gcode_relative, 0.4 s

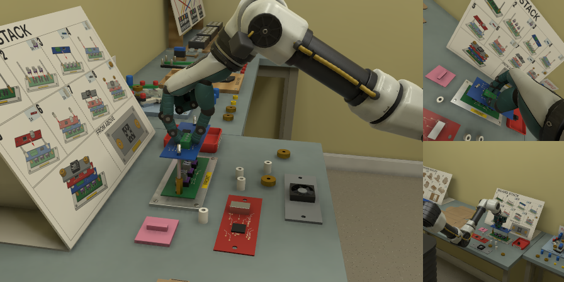R 649 -283 97, 2 0 -100, 99 -15 2, 11, tips 16 33 124, 24 59 126, 7 59 125, -11 43 56, -22 41 51. Base. Camera 613 376 372, -1 -92 -40, -100 -1 3

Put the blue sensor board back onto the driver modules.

G91 G1 X0.1 Y-1.0 Z-28.6 A0.0 B0.0 C0.0 S0.0
